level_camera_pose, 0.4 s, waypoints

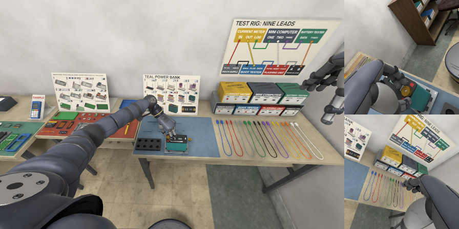R 316 182 223, 0 100 0, 34 0 94, 96, tips 15 -12 123, 21 106 124, 4 106 125, -13 107 122, -28 104 102. L -24 619 435, 8 99 -6, -80 10 59, 26, tips 16 -26 124, 24 -68 126, 6 -68 125, -10 -40 66, -21 -39 60. Base. Camera 741, 0 71 70, 100 0 0
R579545306500600500534500594096t500500500i500500500m500500500r500500500l500500500 L494655359508599494420510559026t500500500i500500500m500500500r500500500l500500500 B500500500

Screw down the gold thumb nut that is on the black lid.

L494655359510599498402510515026i501500500m499500500
